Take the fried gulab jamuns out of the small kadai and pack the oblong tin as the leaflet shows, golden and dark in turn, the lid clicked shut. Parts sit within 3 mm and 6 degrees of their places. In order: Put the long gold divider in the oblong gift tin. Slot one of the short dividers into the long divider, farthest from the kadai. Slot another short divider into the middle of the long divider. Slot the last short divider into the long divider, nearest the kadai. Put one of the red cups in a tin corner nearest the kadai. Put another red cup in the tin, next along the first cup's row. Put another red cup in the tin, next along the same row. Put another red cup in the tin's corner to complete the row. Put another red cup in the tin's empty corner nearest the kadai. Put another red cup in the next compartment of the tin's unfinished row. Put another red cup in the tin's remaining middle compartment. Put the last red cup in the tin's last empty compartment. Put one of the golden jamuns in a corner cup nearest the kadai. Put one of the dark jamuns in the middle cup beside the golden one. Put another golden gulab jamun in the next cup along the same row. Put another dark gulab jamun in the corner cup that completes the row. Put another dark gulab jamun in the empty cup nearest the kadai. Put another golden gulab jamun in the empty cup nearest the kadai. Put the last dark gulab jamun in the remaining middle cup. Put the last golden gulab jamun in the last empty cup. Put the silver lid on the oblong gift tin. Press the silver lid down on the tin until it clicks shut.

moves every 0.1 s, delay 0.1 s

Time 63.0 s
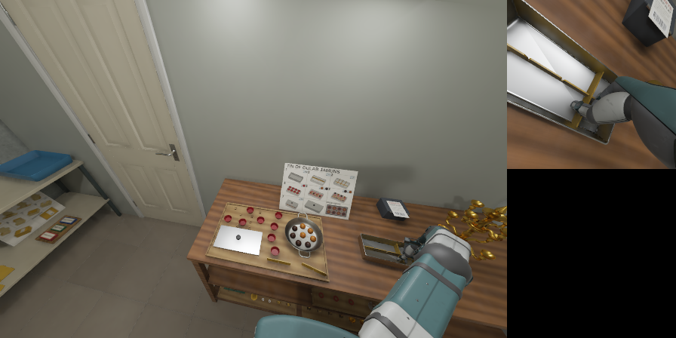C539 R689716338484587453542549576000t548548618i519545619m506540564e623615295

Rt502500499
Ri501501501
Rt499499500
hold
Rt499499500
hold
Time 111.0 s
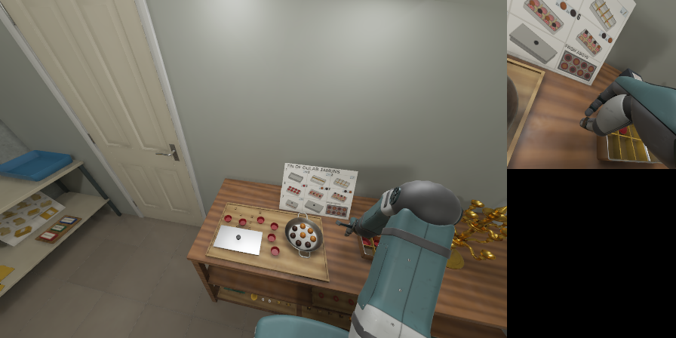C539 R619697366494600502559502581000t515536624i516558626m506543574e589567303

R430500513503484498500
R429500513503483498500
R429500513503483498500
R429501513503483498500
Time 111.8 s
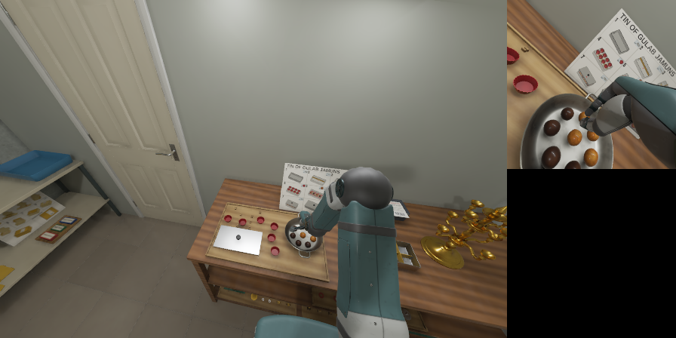C539 R563697376499600509513491599000t515536624i516558626m506543574e562565311

R442508510503486499500
R452512508503489500500
R462514506502492500500
R474511504502495500500
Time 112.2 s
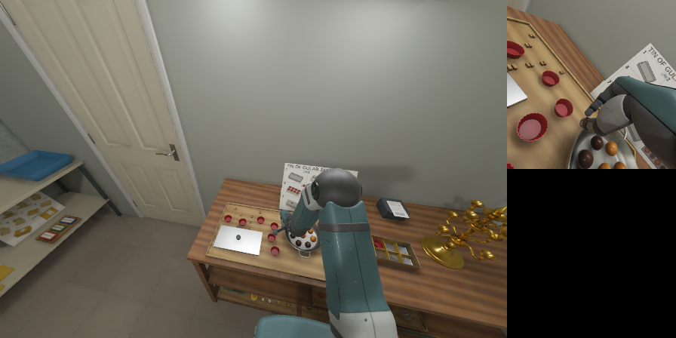C539 R541701379499599513494487599000t515536624i516558626m506543574e550568315

R487505502501497500500
hold
hold
hold
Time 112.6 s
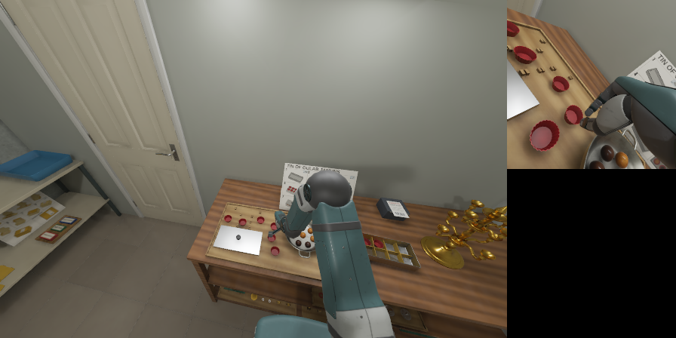C539 R536703380499599514490486599000t515536624i516558626m506543574e546571317

hold
R496510502
R493519504500499500500
R494524503500499500500
R497522501
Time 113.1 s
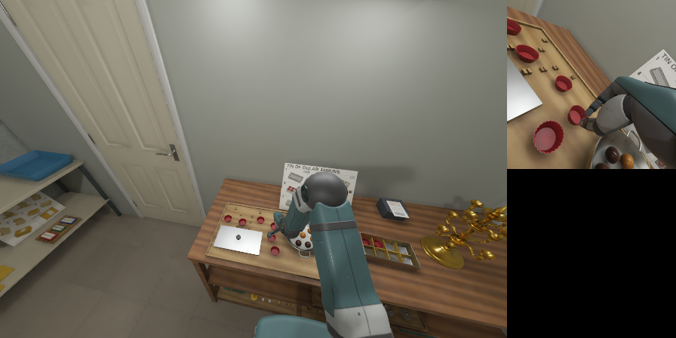C539 R535707381498599514490486599000t515536624i516558626m506543574e545575319

R499518500
R500514500
R500508500
hold
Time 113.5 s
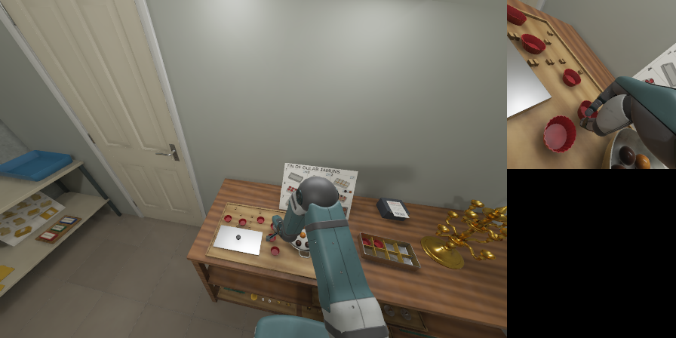C539 R534715381498599514489486598000t515536624i516558626m506543574e544582323

hold
Rt500504500i501495500
hold
Ri501494500
Rt500503500
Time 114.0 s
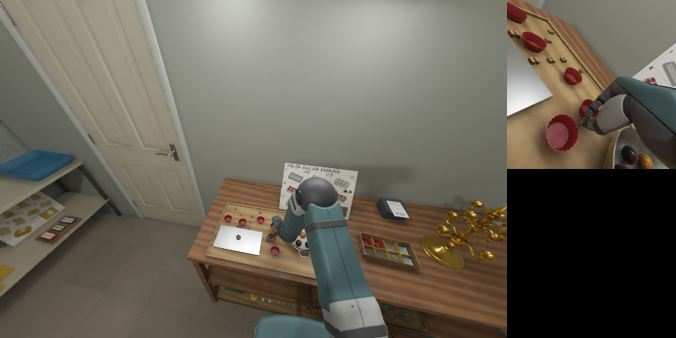C539 R534715381498599514489486598000t515539624i516555626m506543574e544582323

Rt500501500i500497499
Rt500504499i501494498m500500498
R500498500t500504498m500500497
R500486500t500506498i501494498m500500497
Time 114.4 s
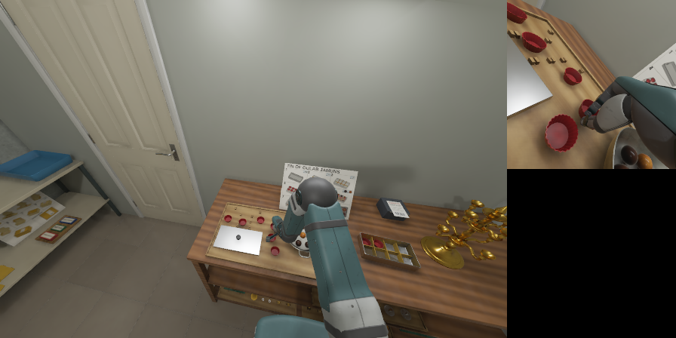C539 R534715381498599514489486598000t515539624i517552626m506543573e544582323

R501472499m500500497
R508460498500502500500m500500497
R519455497499504500500m500500497
R537463494498509501500
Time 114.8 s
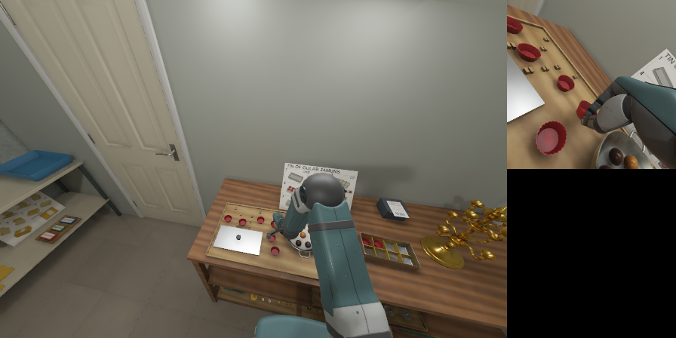C539 R535705381498599514490486599000t515540624i517552626m506543569e546573318

R554475491497513501500m500501498
R564488489497515501500
R568496489497517502500
R570500488497518502500
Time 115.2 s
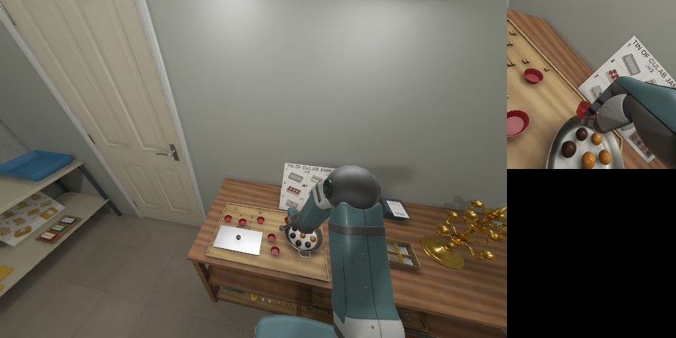C539 R555693378499599511507489599000t515540624i517552626m506544567e556563310

R571501488497517501500
R572501487497517501500
R572500487497517502500
R572501487498517502500
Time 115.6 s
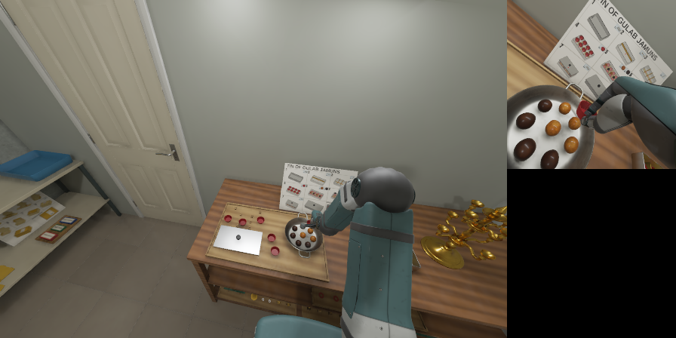C539 R583693373498600508532494595000t515540624i517552626m506544567e569562307

R572501487498517502500
R572501486498517502500
R572500486498516502500
R572500486498515502500
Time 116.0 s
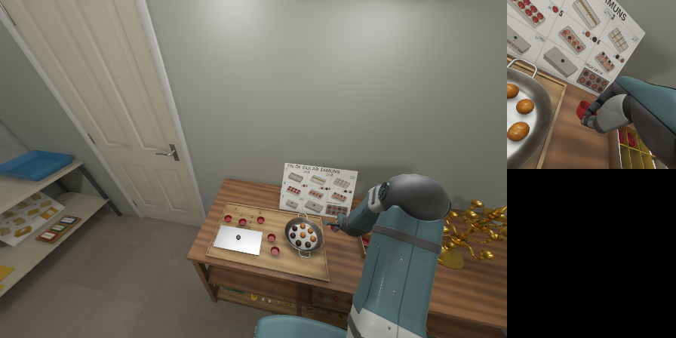C539 R611693368495600505554498584000t515540624i517552626m506544567e582563303

R572500486498515502500
R572500486499515502500
R572501486499514502500t502505499
R571501486499513502500
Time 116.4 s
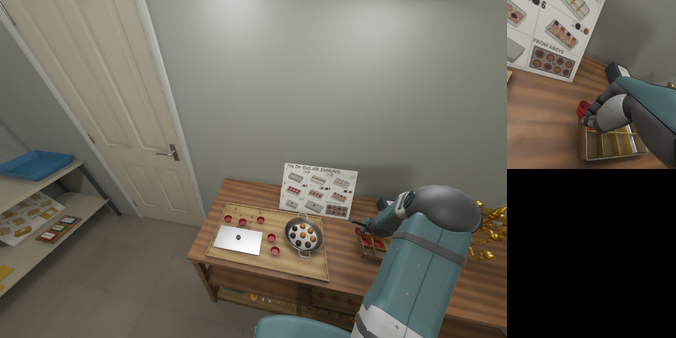C539 R640693363492600504571503570000t515540624i517552626m506544567e595568299

R569502486499512502500
R562508487499511502500
R553514489499509502500
R541516491499507501500
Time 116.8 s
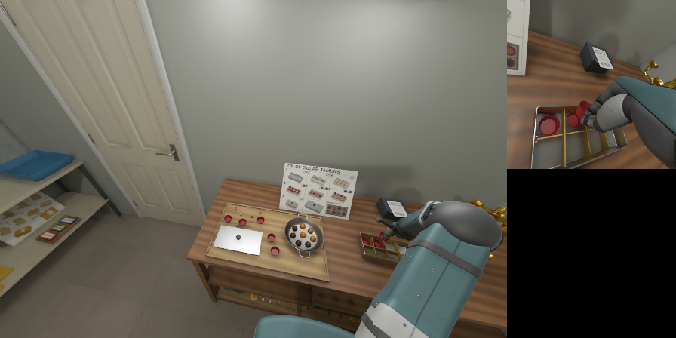C539 R667695358489599504582507557000t516540624i517552626m506544567e607576296

R529515493500505500500
R516510496
hold
hold
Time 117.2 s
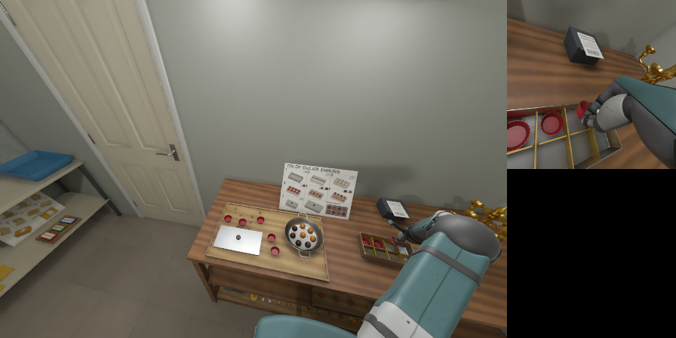C539 R680700355488599504586509550000t516540624i517552626m506544567e613586296

hold
R499509498
R498519497
R499524498
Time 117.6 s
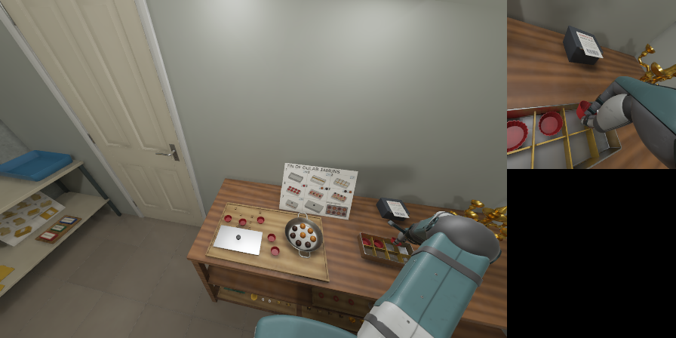C539 R680702355488599504586508550000t516540624i517552626m506544567e614586296

R500522501
R500518502
R500513502
R500507501
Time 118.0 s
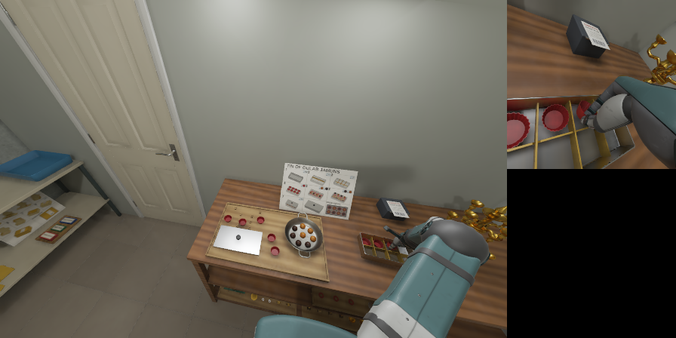C539 R680711355488599504586508550000t516540624i517552626m506544567e616593297

hold
R500500500
hold
Rt501504499i501496499
Rt500501500i500499500
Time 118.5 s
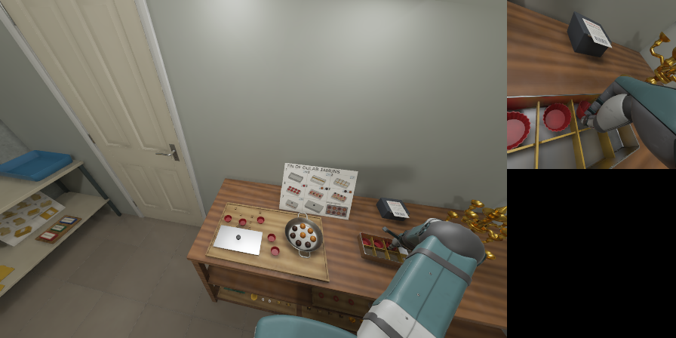C539 R680713355488599504586508550000t516540624i517552626m506544567e616594298

Rt500499500i500501500
Rt500497500i499503500
Rt500496500i499506501
Ri499507501
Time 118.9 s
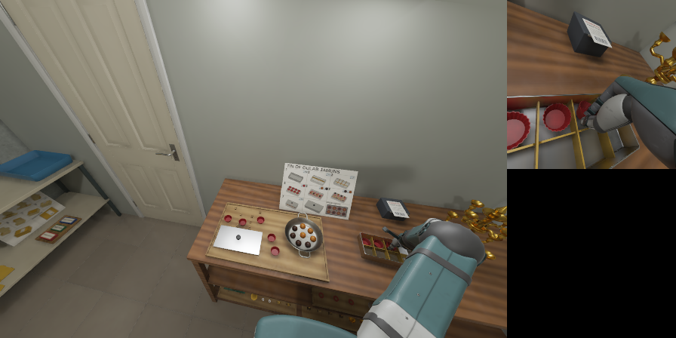C539 R680713355488599504586508550000t515538625i517552626m506544567e616594298

Ri499507501
Ri499507501m500499503
Ri499506500m500499505
Ri499506500m500500506
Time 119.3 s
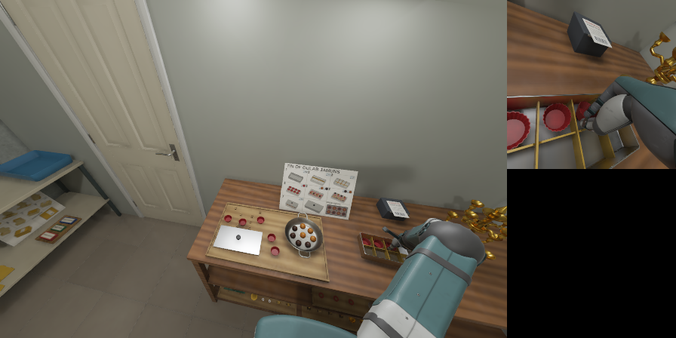C539 R680713355488599504586508550000t515536625i516554626m506544567e616594298

Ri499505500m500500504
Ri500505500m500500503
Ri500505500
Ri500505500
Ri499505500
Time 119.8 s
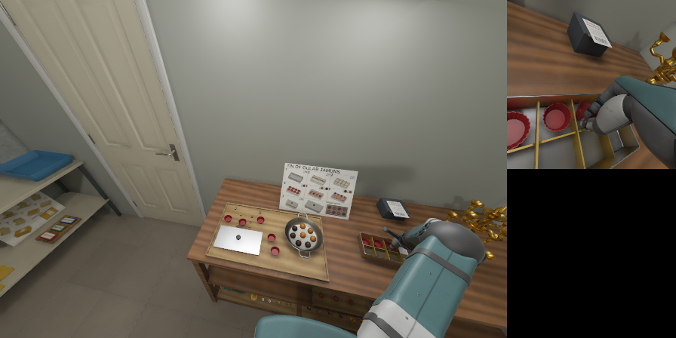C539 R680713355488599504586508550000t515536625i516555627m506543574e616594298

Ri499505500
Ri499505500
Ri500505500
Ri500504500
Ri500504500
Ri499504500
Ri499505500
Ri499505500
Ri499505500
Ri500505500
Ri500505500
Ri500505500
Ri499505500
Ri499505500
Ri499505500
Ri499505500
Ri500505500
Ri500505500
Ri500504500
Ri499504500
Ri499504500
Ri499505500
Ri499505500
Ri500505500
Ri500505500
Ri500505500
Ri499505500
Ri499505500
Ri499505500
Ri499505500
Ri500505500
Ri500505500
Ri500504500
Ri499504500
Ri499504500
R500498500i499505500
R500490500i500505500
R499479500i500505500
R493468501500499500500i500505500
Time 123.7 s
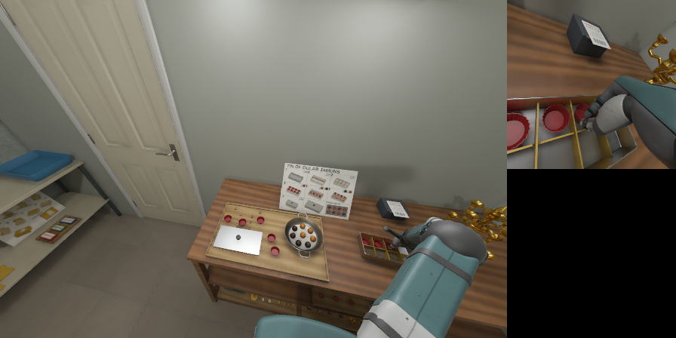C539 R680710355488599504586508550000t515536625i516555627m506543574e616593297

R483464501500497500500i499505500
R463473502500494499500i499505500
R445486503500491498500i499505500
R434495504501489497500i499505500
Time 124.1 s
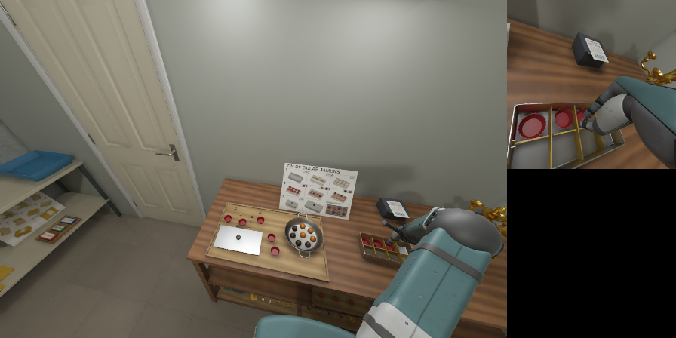C539 R669698356490599504583507556000t515536625i516555627m506543574e610580296

R431498505501489497500i500505500
R430500505501488498500i500505500
R430501505501487498500i500505500
R428501506501486498500i499504500
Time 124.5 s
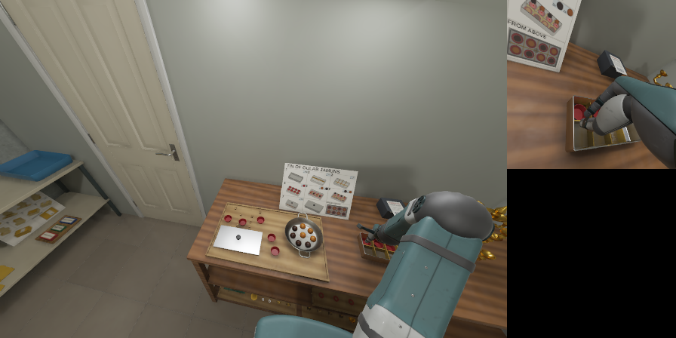C539 R641697357494600504573502569000t515536625i516556627m506543574e598569298

R429501506501486498500i499504500
R428500506501485498500i499504500
R428500505501484498500i499505500
R428501505502484498500i500505500
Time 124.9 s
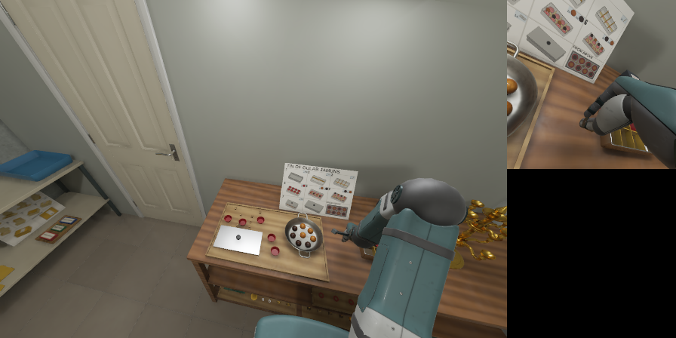C539 R612697358497600505556498583000t515536625i516555626m506543574e586564301

R428501506502483498500i500505500
R428501506502482498500i500505500
R428500506502482498500i499505500
R427500505503481499500i499505500
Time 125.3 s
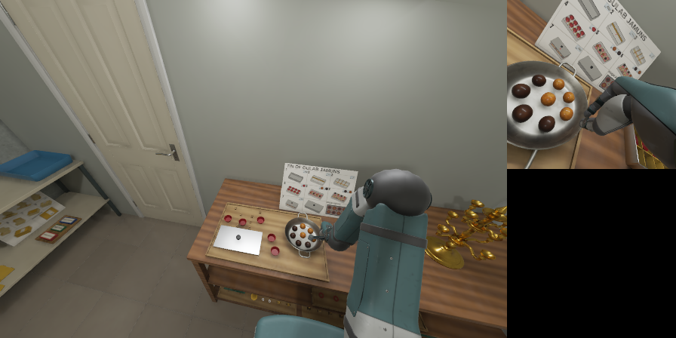C539 R584697360499600507534494594000t515536625i516555627m506543574e573562305

R427501505503481499500i499505500
R427501505503481499500i499505500
R429502505503481499500i500505500
R435506504502483499500i500505500
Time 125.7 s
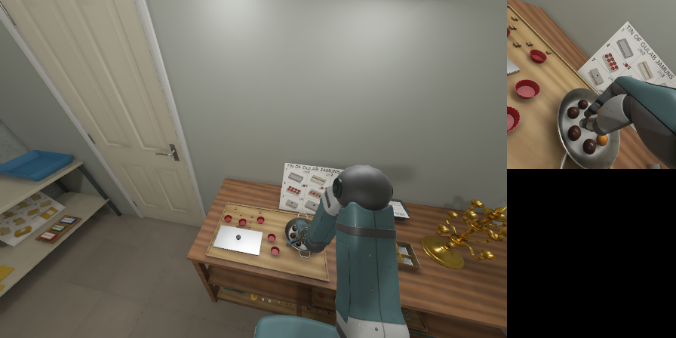C539 R555697361500599511507489599000t515536625i516556627m506543574e558562309

R443511503502486500500i500504500
R455514502502489500500i499504500
R466513502502492500500i499504500
R480508501501495500500i499505500
